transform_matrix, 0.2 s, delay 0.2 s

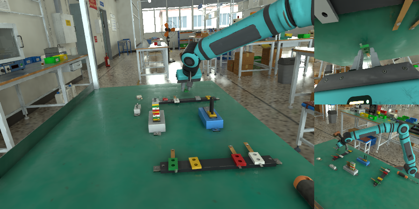R 764 -627 35, 18 -58 -80, 96 29 0, 21. Base. Camera 714 396 314, 18 -93 -33, -98 -17 -6
matrix: -0.230 0.957 0.176 0.764 0.762 0.290 -0.579 -0.627 -0.605 0.001 -0.796 0.035; gripper: 0.021
base: 0.000 0.000 0.000

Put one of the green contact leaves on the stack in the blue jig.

matrix: -0.213 0.963 0.166 0.750 0.767 0.270 -0.582 -0.580 -0.605 0.003 -0.796 0.115; gripper: 0.015
